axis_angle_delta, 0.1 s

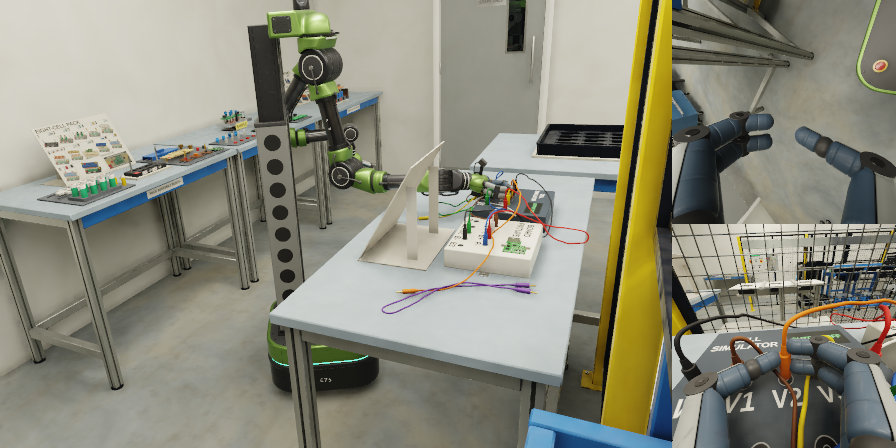R 664 -489 946, 83 -55 -14, -54 -84 5, 5, tips 0 -11 129, 12 10 131, -12 12 131. L 258 219 806, 55 0 -84, -84 1 -55, 21, tips 0 20 130, 12 -18 131, -12 -18 131. Base. Camera 46 -2091 1505, 2 93 -36, 100 -5 -7

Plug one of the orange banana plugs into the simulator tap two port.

right position: -0.1 0.0 -0.3; gripper: 0.0; thumb: 0.0 1.8 -1.3; index: 0.0 -1.4 -0.8; middle: 0.0 -1.5 -0.8
left gripper: 2.1; thumb: 0.0 0.0 0.0; index: 0.0 0.0 0.0; middle: 0.0 0.0 0.0
base: 0.0 0.0 0.0
